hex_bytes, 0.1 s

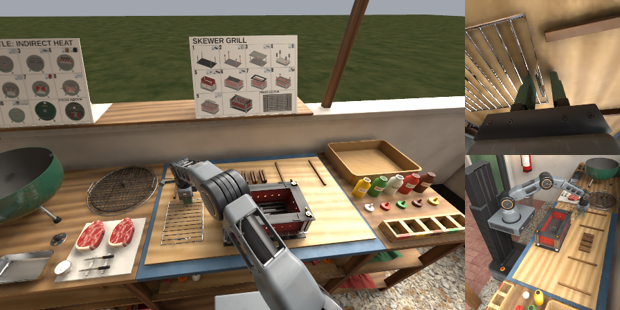R -202 687 526, 0 100 0, -11 0 99, 28. Base. Camera 718, 0 63 77, 100 0 0

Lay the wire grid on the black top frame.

802800809800800800FF5800800800
